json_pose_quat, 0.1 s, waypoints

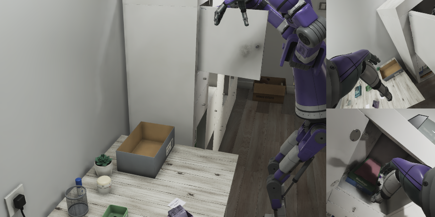R 498 3 583, 29 1 -96, 96 5 29, 78, tips 15 1 125, 21 94 126, 4 95 125, -12 94 122. L 347 395 682, 0 0 -100, -100 0 0, 96, tips 15 12 123, 21 -106 124, 4 -106 125, -13 -107 122. Camera 165 1802 947, 29 -86 -43, -95 -32 -1
{"right": {"position": [0.498, 0.003, 0.583], "rotation": [0.101, 0.683, 0.716, 0.104], "gripper": 0.078, "thumb": [0.015, 0.001, 0.125], "index": [0.021, 0.094, 0.126], "middle": [0.004, 0.095, 0.125], "ring": [-0.012, 0.094, 0.122]}, "left": {"position": [0.347, 0.395, 0.682], "rotation": [0.000, 0.707, -0.707, 0.000], "gripper": 0.096, "thumb": [0.015, 0.012, 0.123], "index": [0.021, -0.106, 0.124], "middle": [0.004, -0.106, 0.125], "ring": [-0.013, -0.107, 0.122]}}

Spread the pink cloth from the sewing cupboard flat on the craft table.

{"right": {"position": [0.507, 0.010, 0.553], "rotation": [0.128, 0.669, 0.719, 0.138], "gripper": 0.073, "thumb": [0.015, 0.008, 0.125], "index": [0.021, 0.091, 0.126], "middle": [0.004, 0.092, 0.125], "ring": [-0.012, 0.093, 0.122]}, "left": {"position": [0.347, 0.395, 0.681]}}
